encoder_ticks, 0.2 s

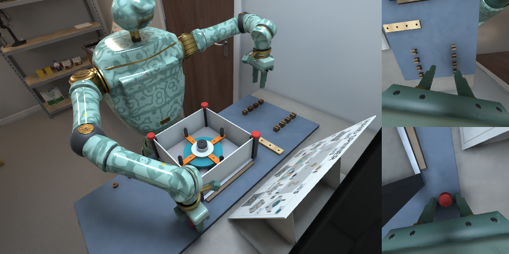R joints 97 22 -104 57 -111 89 -81, 635 -201 832, 0 0 -100, 100 -1 0, 46. L joints 127 74 -107 116 -119 116 72, 428 366 1000, 0 0 -100, -94 34 0, 46. Torso joints 260. Base. Camera 893 -313 1452, -65 40 -65, 62 78 -13
3155,2302,862,2698,788,3063,1124,46,3494,2890,835,3367,697,3369,2873,46,260,0,0,2048

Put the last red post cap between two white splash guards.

3156,2300,861,2695,789,3063,1116,6,3494,2890,835,3367,697,3369,2873,46,260,0,0,2048
